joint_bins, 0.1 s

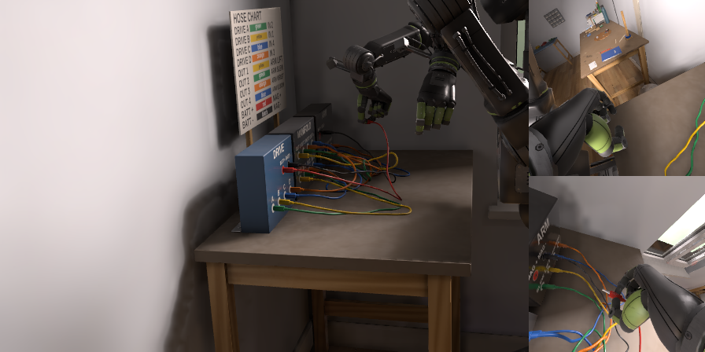R joints 133 38 -128 101 -76 109 -14, 442 -304 157, 16 -3 -99, -43 -90 -4, 1, tips 18 35 106, 19 56 108, 7 45 63, -10 42 56, -22 42 51. L joints 148 18 -100 127 -46 107 10, 261 122 217, 24 0 -97, 1 -100 0, 13, tips 18 -27 107, 17 -67 107, 6 -43 74, -10 -40 66, -21 -39 60. Torso joints 255. Base. Camera 137 1486 504, 32 -91 -26, -95 -31 -7

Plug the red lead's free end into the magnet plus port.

125 134 126 126 113 118 105 0 128 128 128 128 128 128 128 128 128 128 128 128 128 128 128 128 128 128 128 128 128 128 35 128 128 128 128 128 128 128 128 128 128 128 128 128 128 128 128 128 128 128
